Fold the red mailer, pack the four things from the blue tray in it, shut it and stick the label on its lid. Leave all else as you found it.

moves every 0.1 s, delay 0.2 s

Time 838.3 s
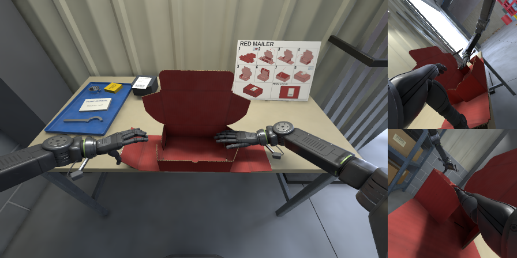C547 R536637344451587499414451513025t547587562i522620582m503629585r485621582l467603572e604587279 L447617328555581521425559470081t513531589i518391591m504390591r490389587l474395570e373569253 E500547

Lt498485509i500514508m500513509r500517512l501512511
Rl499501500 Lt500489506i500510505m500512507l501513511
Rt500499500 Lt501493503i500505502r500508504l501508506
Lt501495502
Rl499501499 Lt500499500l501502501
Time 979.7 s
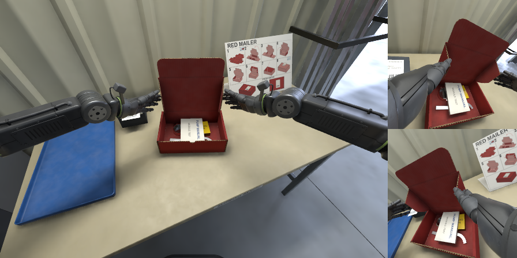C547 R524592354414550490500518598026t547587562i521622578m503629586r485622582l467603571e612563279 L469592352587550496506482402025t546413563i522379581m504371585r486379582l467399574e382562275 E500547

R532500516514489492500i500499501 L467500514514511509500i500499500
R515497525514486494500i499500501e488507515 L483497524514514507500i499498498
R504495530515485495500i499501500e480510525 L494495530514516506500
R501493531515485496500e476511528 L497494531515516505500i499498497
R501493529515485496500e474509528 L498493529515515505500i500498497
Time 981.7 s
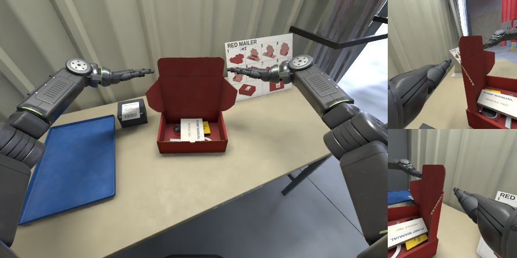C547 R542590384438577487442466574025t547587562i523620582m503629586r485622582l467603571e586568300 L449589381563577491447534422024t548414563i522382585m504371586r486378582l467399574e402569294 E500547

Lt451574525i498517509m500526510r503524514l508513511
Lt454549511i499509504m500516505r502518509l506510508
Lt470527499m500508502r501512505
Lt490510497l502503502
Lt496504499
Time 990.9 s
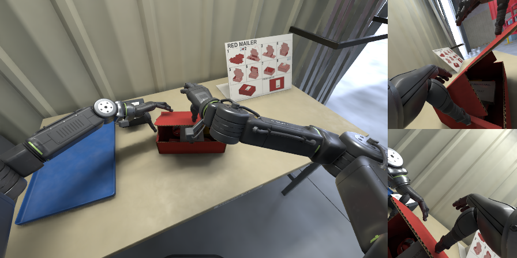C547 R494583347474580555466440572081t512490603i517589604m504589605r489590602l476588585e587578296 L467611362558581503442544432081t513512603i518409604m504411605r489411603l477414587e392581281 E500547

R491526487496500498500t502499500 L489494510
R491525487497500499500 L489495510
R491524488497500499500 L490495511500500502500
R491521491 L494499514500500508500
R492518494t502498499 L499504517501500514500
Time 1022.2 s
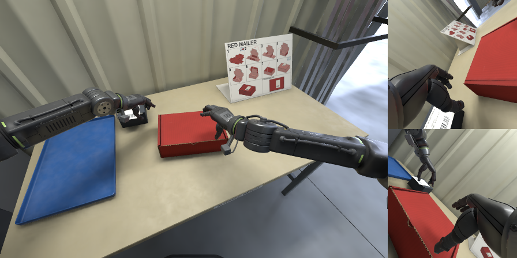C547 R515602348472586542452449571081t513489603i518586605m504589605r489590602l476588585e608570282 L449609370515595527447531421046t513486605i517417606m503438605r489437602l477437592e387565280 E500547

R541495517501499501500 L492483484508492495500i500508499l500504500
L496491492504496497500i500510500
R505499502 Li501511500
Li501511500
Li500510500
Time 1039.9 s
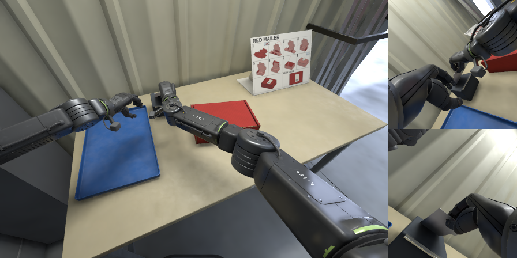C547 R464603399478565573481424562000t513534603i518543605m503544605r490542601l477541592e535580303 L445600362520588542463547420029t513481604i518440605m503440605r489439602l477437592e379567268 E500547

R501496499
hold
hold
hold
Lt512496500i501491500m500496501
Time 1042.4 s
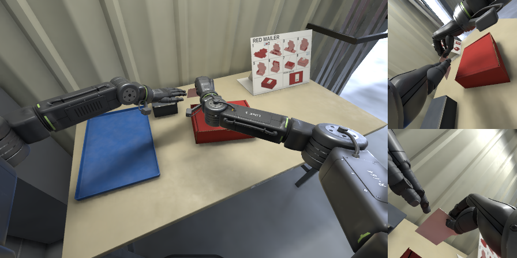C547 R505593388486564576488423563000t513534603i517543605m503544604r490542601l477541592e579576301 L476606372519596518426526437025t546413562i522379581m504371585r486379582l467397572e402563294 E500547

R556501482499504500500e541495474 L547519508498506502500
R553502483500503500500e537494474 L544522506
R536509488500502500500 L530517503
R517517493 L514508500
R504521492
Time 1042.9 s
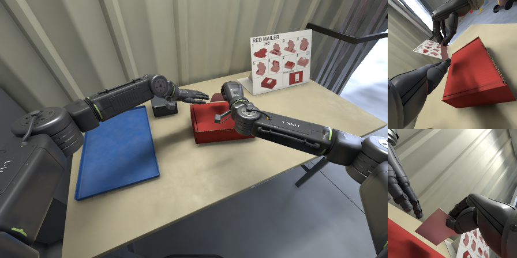C547 R530593381490564576492423564000t513534603i517543605m503544604r490542601l477541592e598575289 L497612377516598509417519448025t546413562i522379581m504371585r486379582l467397572e423567304 E500547

R500521487498500499500
R501521483497500499500
R502521482497500500500 L499499499500500500500
R502522483497500500500e503506494
R501521486
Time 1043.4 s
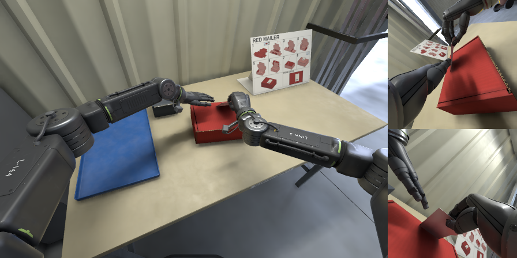C547 R534602376491566575492425565000t513534603i517543605m503544604r490542601l477541592e602578285 L501615377516598510417519448025t546413562i522379581m504371585r486379582l467397572e426568305 E500547

R501520489497500499500
R500517492 L503501499
R500511494 L517506499
R499505497 L532512500
L543516501e543506505
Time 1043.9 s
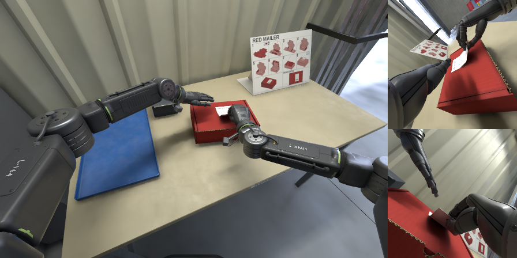C547 R535612370491569572491427568000t513534603i517543605m503544604r490542601l477541592e603582282 L501615378516598510417519448025t546413562i522379581m504371585r486379582l467397572e427569305 E500547

L544518501
L530520498
L514522495
L501520495
R499499499 L497516495
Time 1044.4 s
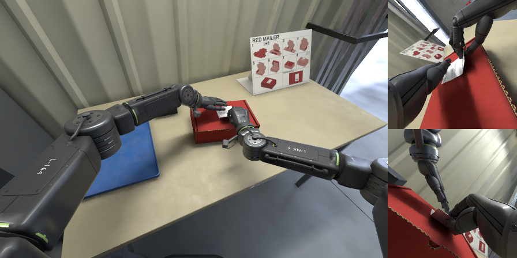C547 R535614370491569572491428568000t513534603i517543605m503544604r490542601l477541592e603582282 L517622378516598509417519448025t546413562i522379581m504371585r486379582l467397572e442572307 E500547

L497509496
L498505497r500501501
Lr500501501
Lm500504504
Lm500504505r500501502
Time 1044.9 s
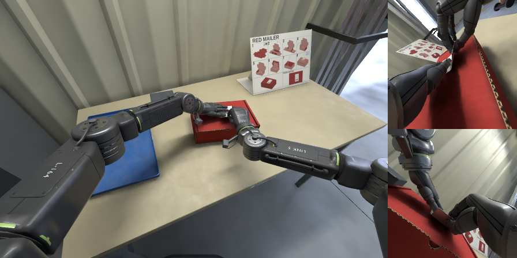C547 R535614370491569572491427568000t513534603i517543605m503544604r490542601l477541592e603582282 L518628377517598511417520448027t546413562i522378580m504368582r485377580l467397572e443576306 E500547

Li501501501m500505506
Lm500504505
R499499499 Li501502502m500505506r500502503
R498499499 Li500503503m500506507
Lr500502502
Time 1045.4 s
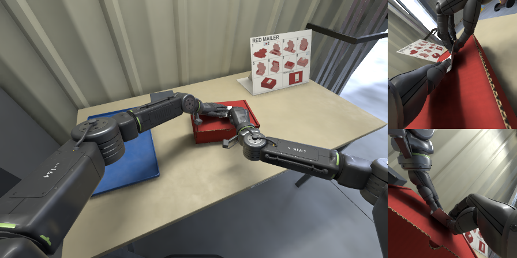C547 R535614370491569572491428568000t513534603i517543605m503544604r490542601l477541592e603582282 L518628378517598511417521448027t546413562i523378580m504368582r485377580l467397572e443576306 E500547

Lm500507508r500503503
Li500503503m500507508r500503503
Li500503503m500508508
Li500502503m500508508r501503503
Rt500504499i500496499m500498500 Lm500508508r501501501
Rt499500500i500499500m500499500
Rt500499500i500501500m500501500r500501500l500501500 Lm500508508r501501500
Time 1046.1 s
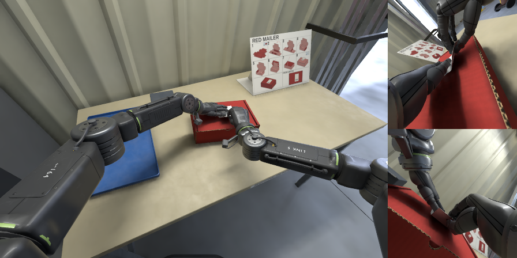C547 R535614370491569572491427568000t512534603i517543605m503544604r490542601l477541592e603582282 L518628378518598512417521448025t546413562i522380582m503370584r485379583l467397572e443576306 E500547

Rt500499500i500502500m500502500r500502500l500502500 Lm500508509r501501500
Rt501498500i500503500m500503500r500503500l500503500 Li501501501r501501500
Rt501497500i500503500m500504500r500504500l500504500 Lr501501499
Rt501492500i500508500m500508500r500509501l500509500
Rt501490500i500508500r500509501l499510500 Li500501501r501500498
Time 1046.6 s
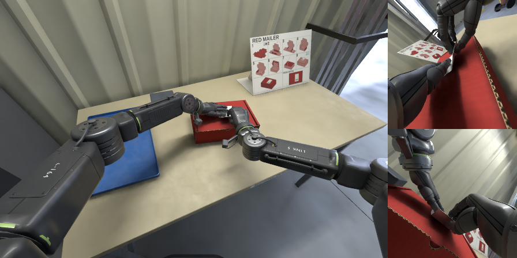C547 R535614370491569572491428568000t512532603i518545605m503545604r490544601l477542592e603582282 L518628378518598512417522448025t546413562i523380582m504370585r485379583l467397572e443576306 E500547

Rt501490501m500505501l500510500 L498503498i500501501
Rt501493501r500503500 Lr500498496
Rt501495501 Li500501501r500500501
Rm500501500 Lr499500501
Rt501499500r500501500 Lr499499501
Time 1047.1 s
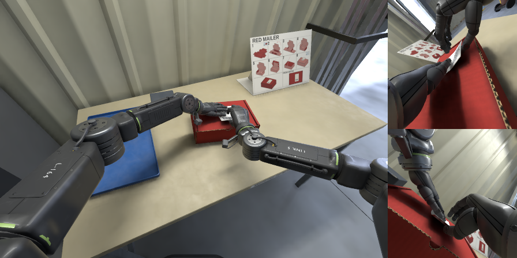C547 R535614370491569572491428568020t512521604i518553605m503553605r490554602l477555592e603582282 L518628378518598511417521448026t546413562i523380581m504370584r486378580l467397572e443576306 E500547

Rt501500500 Lr500501502
R500500494t500503500
R501500485t500505500 Lm500510510
R502500477
R502499474t500503500e510497490
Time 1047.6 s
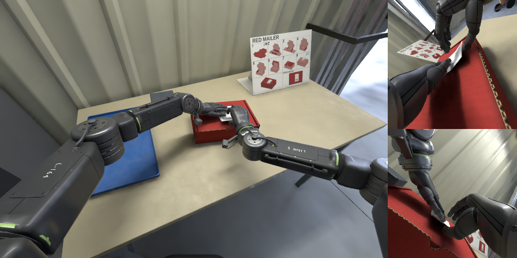C547 R535614369491569572491428568022t513519604i518554605m503554605r490555602l477556592e603582282 L518628378518598511417521448026t546413562i523380581m504370584r485378581l467397572e443576306 E500547

R506497476 L500499496m500511510r500501501
R513494480 L502491491m500511511
R518491483 L503489484
R521489484 L503493475i500499499m501509508
R521489484 L501502474m501507506e484492500
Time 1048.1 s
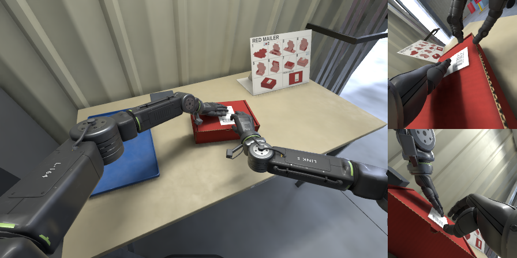C547 R538613359491569572491428568018t513524604i518554605m503554605r490555602l477556592e608581276 L518627377518598511417521448024t546413562i523380582m503373587r485379582l467397572e442575306 E500547

R522489484 L498510479m501502502
R522490485 L498509487m502501501
R522490486 L500502492m503504504
R521488486 L502495490m504504504
R520485487 L504491481m504504504
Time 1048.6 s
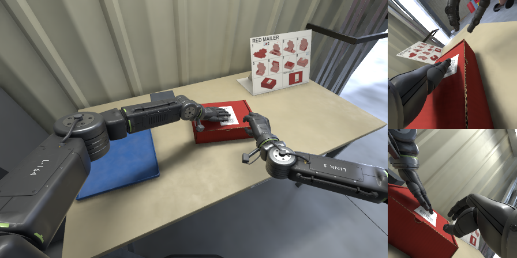C547 R548608352491569572491427568017t513524604i518554605m503554605r490555602l477556592e617576267 L519627368517598511417521448024t546413562i523380581m501373588r485379582l467397572e435572307 E500547

R519482487 L503495475m503503503
R518481488 L501503475m502502502
R518481488 L498509482m499496496
R518482488 L497512488m498497497
R514485490 L498510493m499498497
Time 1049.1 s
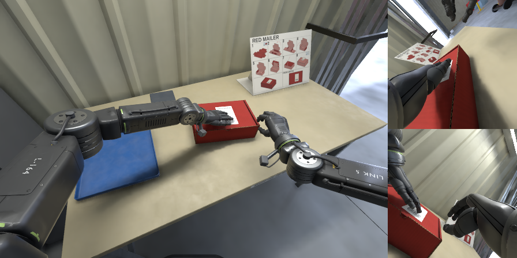C547 R557601346491569572491427568017t513524604i518554605m503554605r490555602l477556592e623568256 L520626361516598511417520448023t546413562i523380581m505376591r485379582l467397572e431570306 E500547

R508491494 Lm500500499
Lm501502502
Li500501501m502501501r501501502
R500500500 Lm502502503
Li500502502m502502503r501502503
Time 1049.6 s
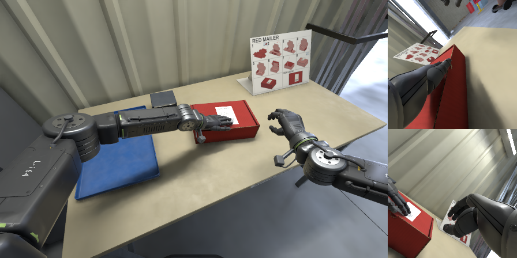C547 R563596343491569572491428568017t513524604i518554605m503554605r490555602l477556592e626563249 L520629358517598511417520448027t546413562i522378580m502369582r484377580l467397572e430572306 E500547

R501499499t499494500i500507500m500506500r500506500l499507500 L500496499r501503503
R504496498t499489500i500512500m500512500r500511500l500511500 L501485500m502503504
R506494498t500484500i500516500m500516500r500512501l499516500 L497476498i500502502m502504505r501503503e495483502
R507494497t500482500i500517500m500517500r500517500l500517498 L487472494i500500501m500502503r500500501
R507494497t500481500i500517500m500517500r500516500l500516496 L471473489i500499500m499500501r500499499
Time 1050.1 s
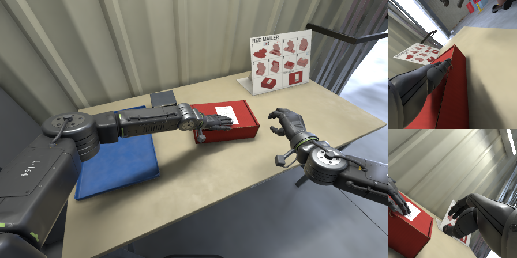C547 R564596343491569572491428568028t512519605i518560605m503560605r490560602l477562592e626563248 L520628358517598511417520448026t546413562i522380581m504370584r485379582l467397572e430571306 E500547

R507494497t500482499i500515500m500518500r500517500l500514495 L457476483
R507493497t500487498i500510500m500514500r500515500l500510495 L448479479i500499499m499500499
R507493497i500507499 L444480477i500499498e447486477
R508494497i500504499 L443481477e448483473
R508494497 L443481477m500501500
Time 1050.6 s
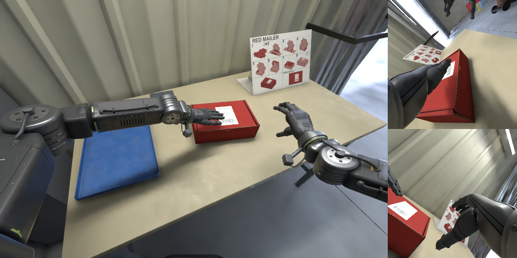C547 R567594342491569572491428568081t512492604i518585605m503587606r490585603l477585587e627560245 L507616353516598511417520448025t546413562i522379582m504371586r485379582l467397572e415564302 E500547

R506495498 L454484481i500499499m500501500
L473490488m500497496
R501499499
Li500498498
hold
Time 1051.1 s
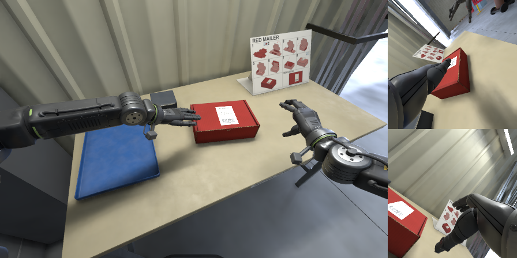C547 R571591342491569572491428568081t512490603i518589604m503590605r490590602l477585587e628558242 L485608345517598511417520448023t546413562i522380582m503376591r485378582l467397572e395558291 E500547

hold
hold
Lm500501500
L499499499m500497497
hold
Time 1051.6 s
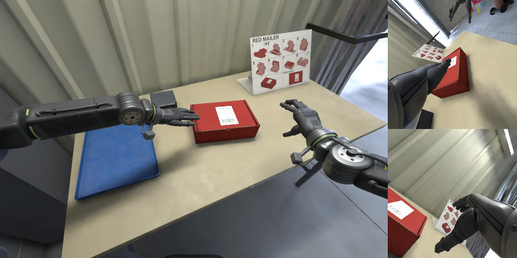C547 R571591342491569572491428568081t512490603i518589604m503590605r490590602l477586587e627558241 L485608344516598510417519448024t546413562i522379581m503374589r485378582l467397572e395558290 E500547

R499499499
L499500499m500500499
Lm500500499
hold
Lm500501500
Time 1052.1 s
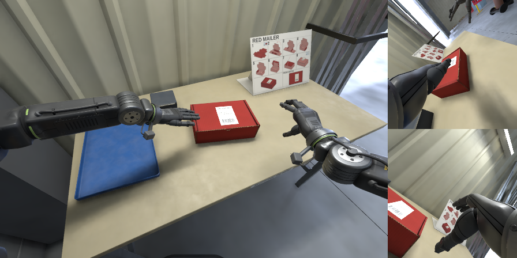C547 R571591342491569572491428568081t512490603i518589604m503590605r490590602l477586587e627558241 L485608344516598510417519448025t546413562i522379581m503373588r485378582l467397572e395558290 E500547

Lm500497496
hold
hold
hold
hold
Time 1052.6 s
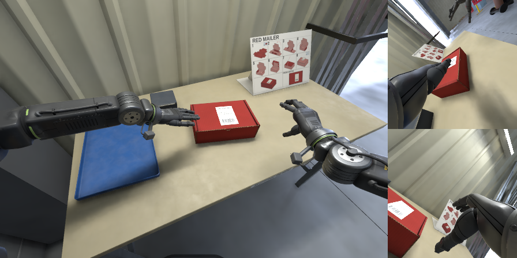C547 R571591342491569572491428568081t512490603i518589604m503590605r490590602l477587586e627558241 L484609344516598510417519448024t546413562i522379581m503374589r485378582l467397572e395558290 E500547

hold
Lm500501500
Lm500497496
hold
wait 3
Lm500501500
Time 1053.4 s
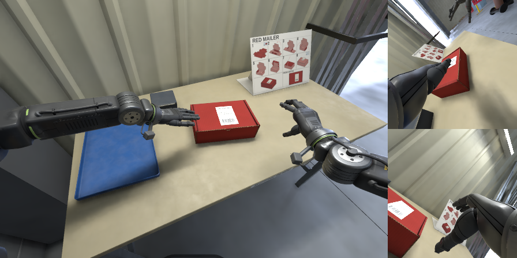C547 R571591342491569572491428568081t512490603i518589604m503590605r490590602l477587586e627558241 L484609344516598510417519448024t546413562i522379581m503374589r485378582l467397572e395558290 E500547

hold
Lm500497496
hold
hold
hold
hold
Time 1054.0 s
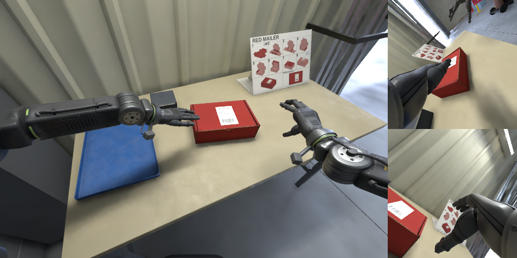C547 R571591342491569572491428568081t512490603i518589604m503590605r490590602l477587586e627558241 L484609344516598510417519448024t546413562i522379581m503374589r485378582l467397572e395558290 E500547

Lm500501500
Lm500497497
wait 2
Lm500500499
Lm500500499
hold
Lm500501500
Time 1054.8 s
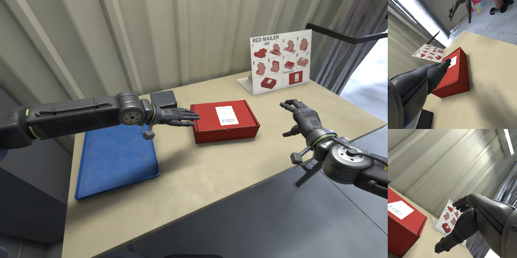C547 R571591342491569572491428568081t512490603i518589604m503590605r490590602l477587586e627558241 L484609344516598510417519448025t546413562i522379581m503372587r485378582l467397572e395558290 E500547

Lm500497496
hold
hold
hold
hold
hold
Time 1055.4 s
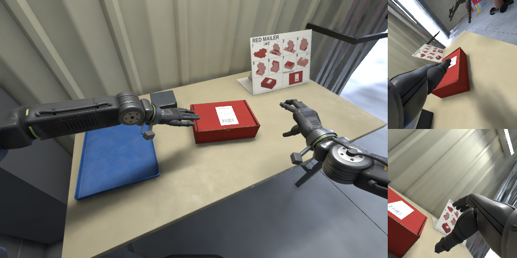C547 R571591342491569572491428568081t512490603i518589604m503590605r490590602l477587586e627558241 L484609344516598510417519448024t546413562i522379581m503374589r485378582l467397572e395558290 E500547

hold
Lm500501500
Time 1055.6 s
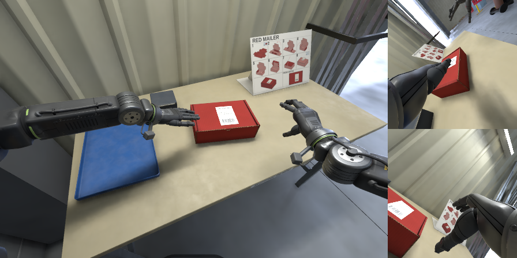C547 R571591342491569572491428568081t512490603i518589604m503590605r490590602l477587586e627558241 L484609344516598510417519448024t546413562i522379581m503374589r485378582l467397572e395558290 E500547

Lm500497496
hold
hold
hold
hold
Lm500501500
Lm500498497
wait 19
Lm500501500
Lm500497496
hold
hold
hold
hold
Lm500501500
hold
Lm500497496
hold
hold
hold
hold
Lm500501500
Lm500497497
hold
hold
Lm500500499
Lm500500499
hold
Lm500501500
Lm500497496
hold
hold
hold
hold
hold
hold
hold
Lm500501500
Lm500497496
hold
hold
hold
hold
Lm500501500
hold
Lm500497496
hold
hold
hold
hold
Lm500501500
Lm500497497
hold
hold
Lm500500499
Lm500500499
hold
Lm500501500
Lm500497496
hold
hold
hold
hold
hold
hold
hold
Lm500501500
Lm500497496
hold
hold
hold
hold
Lm500501500
hold
Lm500497496
hold
hold
hold
hold
Lm500501500
Lm500497497
hold
hold
Lm500500499
Lm500500499
hold
Lm500501500
Lm500497496
hold
hold
hold
hold
hold
hold
hold
Lm500501500
Lm500497496
hold
hold
hold
hold
Lm500501500
hold
Lm500497496
hold
hold
hold
hold
Lm500501500
Lm500497497
hold
hold
Lm500500499
Lm500500499
hold
Lm500501500
Lm500497496
done
